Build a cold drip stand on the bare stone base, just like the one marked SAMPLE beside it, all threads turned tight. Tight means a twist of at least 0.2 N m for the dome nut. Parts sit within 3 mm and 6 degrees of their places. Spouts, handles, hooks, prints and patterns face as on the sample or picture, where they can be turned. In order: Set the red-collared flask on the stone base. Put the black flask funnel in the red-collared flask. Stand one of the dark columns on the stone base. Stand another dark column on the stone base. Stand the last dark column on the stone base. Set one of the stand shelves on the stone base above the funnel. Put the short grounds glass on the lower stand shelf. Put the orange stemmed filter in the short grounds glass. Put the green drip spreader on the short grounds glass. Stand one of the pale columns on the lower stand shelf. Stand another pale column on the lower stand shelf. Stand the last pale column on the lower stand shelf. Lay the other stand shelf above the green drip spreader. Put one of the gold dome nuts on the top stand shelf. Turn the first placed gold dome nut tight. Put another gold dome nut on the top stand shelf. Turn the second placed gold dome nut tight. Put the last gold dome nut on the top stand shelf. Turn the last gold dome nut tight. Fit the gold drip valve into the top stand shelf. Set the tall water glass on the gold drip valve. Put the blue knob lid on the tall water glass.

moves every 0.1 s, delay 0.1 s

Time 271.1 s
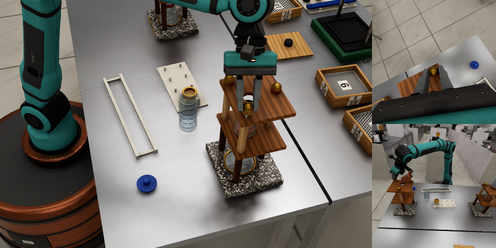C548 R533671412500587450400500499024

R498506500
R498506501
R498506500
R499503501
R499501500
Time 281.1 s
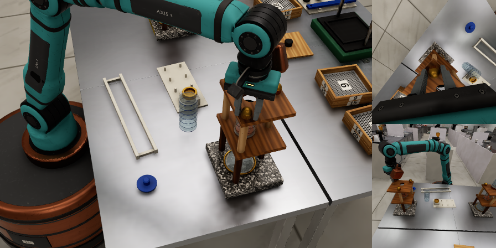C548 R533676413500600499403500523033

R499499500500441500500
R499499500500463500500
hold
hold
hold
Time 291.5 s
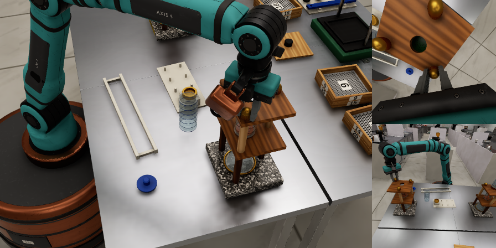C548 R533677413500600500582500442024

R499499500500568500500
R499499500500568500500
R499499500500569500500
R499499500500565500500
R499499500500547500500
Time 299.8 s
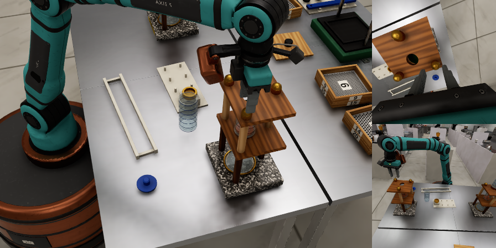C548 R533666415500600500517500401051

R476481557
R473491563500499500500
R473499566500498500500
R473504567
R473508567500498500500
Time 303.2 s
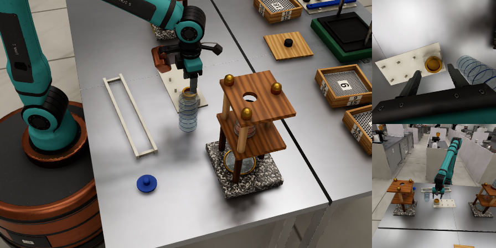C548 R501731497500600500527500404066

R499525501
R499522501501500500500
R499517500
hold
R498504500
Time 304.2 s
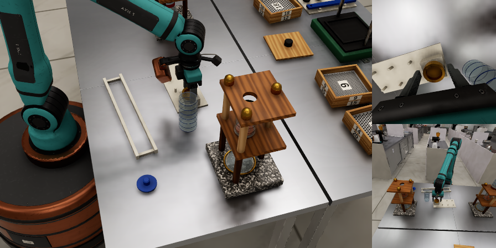C548 R501741497500600500527501404066

hold
hold
R499497500
R499491500
R499481500
R499464500
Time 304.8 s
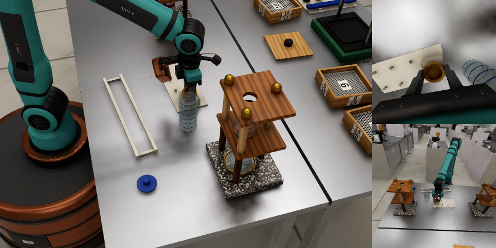C548 R501740497500600501527500404049

R499449500
R500436499
R501429496
R503426492
R505426487
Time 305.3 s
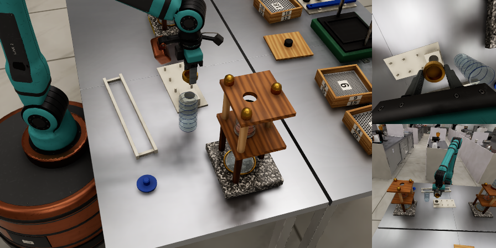C548 R502718497501600501527500404049

R509428482
R512431477
R515434471
R517437465
R520442460
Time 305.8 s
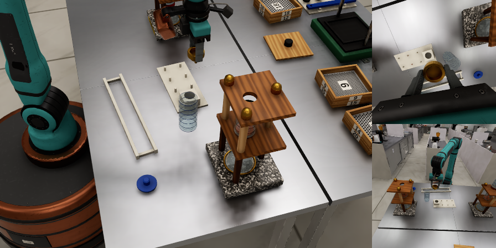C548 R506690488500600501527501404049

R522446455499500500500
R525451451
R527455448
R528458446
R528461444
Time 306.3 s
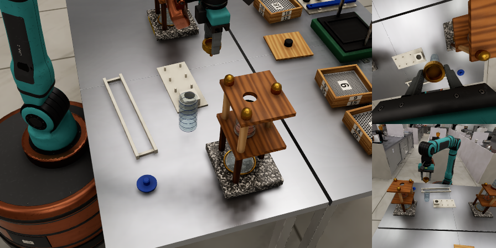C548 R517669469500600500527500404049

R529464443
R530467442
R531473441
R530482441
R527498446
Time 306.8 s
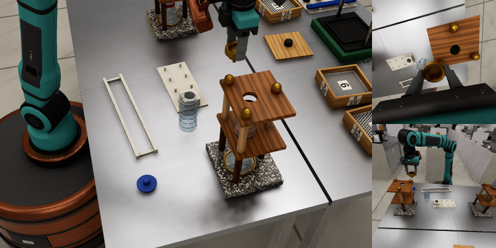C548 R529656445500600500527500404049

R522514455
R515529470
R508536483
R503534493
R500526497
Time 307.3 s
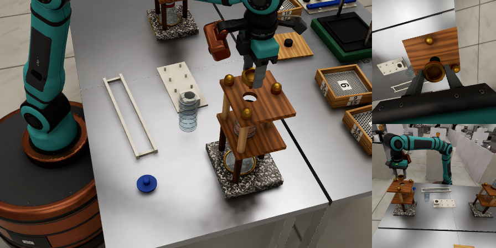C548 R537665430500600500527500404049

R499514499
hold
hold
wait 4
R498499500
R498501500
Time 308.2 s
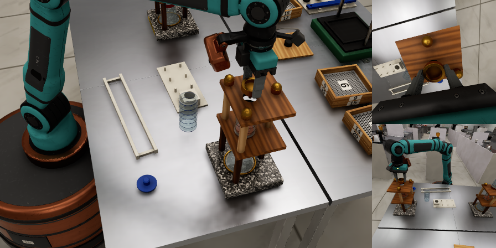C548 R537670429500600500527500404049

R499503501
R499504501
R499505501
R498505500
R498505500
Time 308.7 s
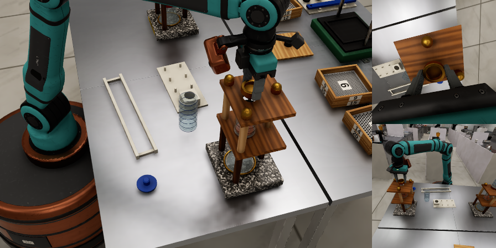C548 R537673430500600500527500404049

R498505500
R499505500
R499504500
R499504500
R498504500
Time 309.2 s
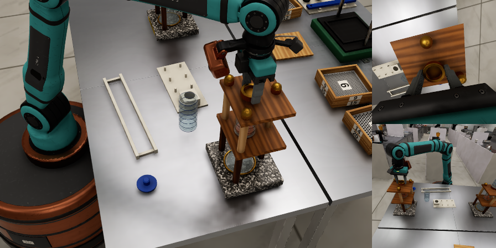C548 R537675430500600500527500404049

R498503501
hold
hold
R499500500
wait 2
R499498500
hold
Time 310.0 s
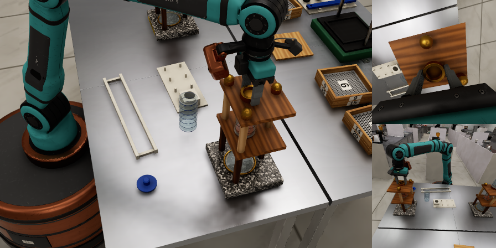C548 R537677430500600500527500404049

hold
hold
R498499500500500500512
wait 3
R499496501
R499490501
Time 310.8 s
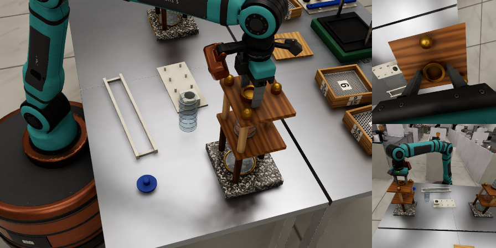C548 R537677430500600500527500404061

R498481501
R495468503
R489461510500500499519
R478461522
R467469533
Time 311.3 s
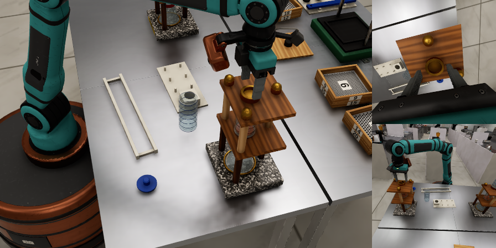C548 R536669430500600500527500404068

R457480543500500500500
R453492547
R451501549
R452510549
R454520547
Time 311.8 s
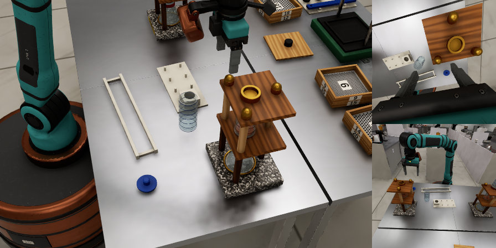C548 R521662447501600500527500404080

R458531543
R463542537
R469551530
R476558524
R482562518
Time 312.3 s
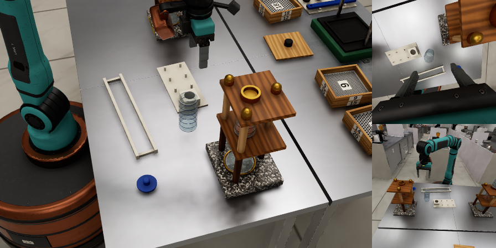C548 R505675464501600500527500404080

R487564512
R491562508
R495555504
R497545502
R498532501
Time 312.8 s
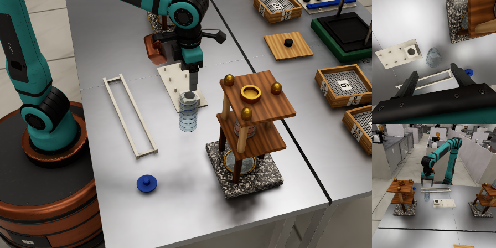C548 R500699469500600500527500404080

R498520501
R499510500
hold
R499500500
hold
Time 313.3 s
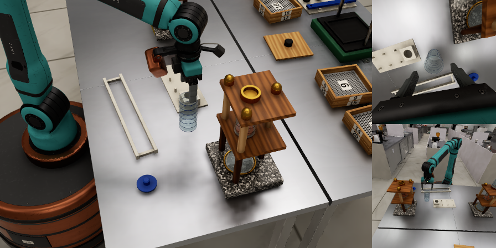C548 R500710469500600500527500404080

hold
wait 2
R498506500
R498514500
R498529500
R499541500
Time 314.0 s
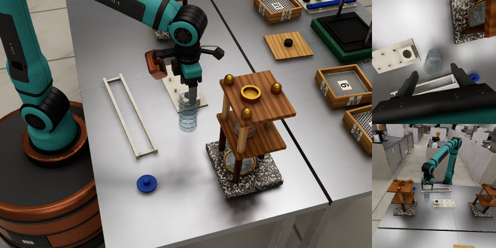C548 R500713469500600500527500404080

R499548501
R499549501
R498543501
R498536500
R499526500
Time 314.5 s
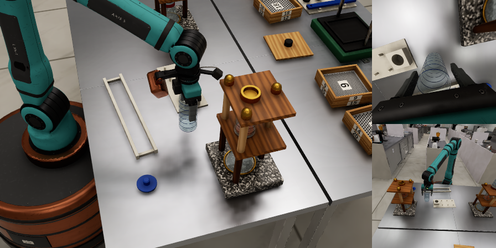C548 R500732469500600500527500404080

R499518500
R499509500
hold
hold
hold
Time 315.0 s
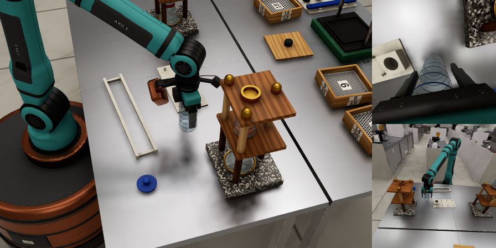C548 R500738469500600500527500404080

hold
R499499500500500500466
hold
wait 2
R499495500
R499487500
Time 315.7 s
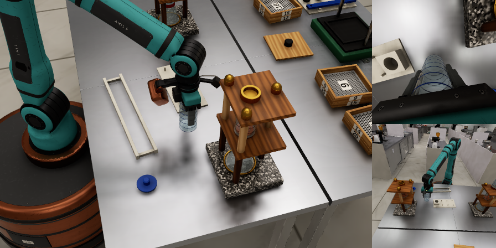C548 R500738469500600500527500404058

R499473500
R499457501
R499442501
R499432501
R499427500
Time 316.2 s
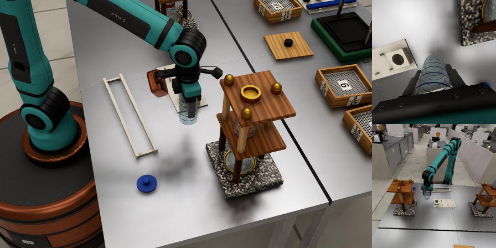C548 R500730469500600500527500404058

R499426500
R500426499
R501425498
R502425496
R505427493
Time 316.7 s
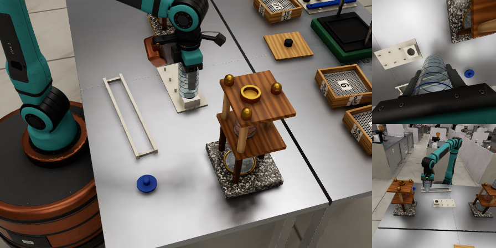C548 R500701469500600500527500404058

R509428489
R514430485
R520433479
R525438473
R531445466
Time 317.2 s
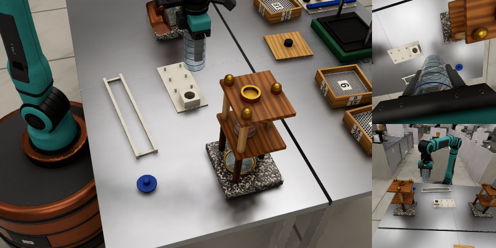C548 R505669464500600500527500404058

R536452461
R541460457
R544468453
R546476451
R546484450
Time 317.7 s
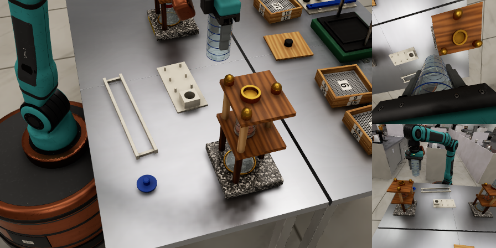C548 R520649449500600500527500404058

R541495455
R534508463
R523516474
R512519486
R504515494
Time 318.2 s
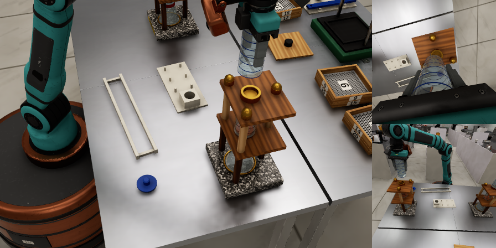C548 R536649431500600500527500404058

hold
hold
hold
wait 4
R498499500
R498501500
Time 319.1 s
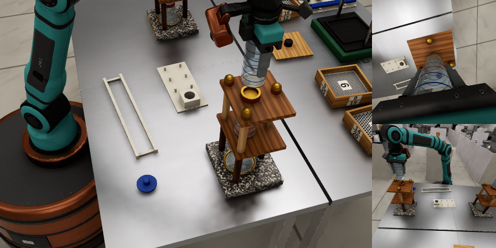C548 R538653430500600500527500404058

R498503500
R498504500
R498505500
R498505500
R498504501
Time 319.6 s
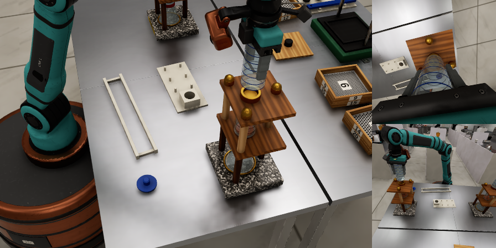C548 R537655429500600500527500404058

R498504501
R498504501
R498505500
R499505500
R499504500
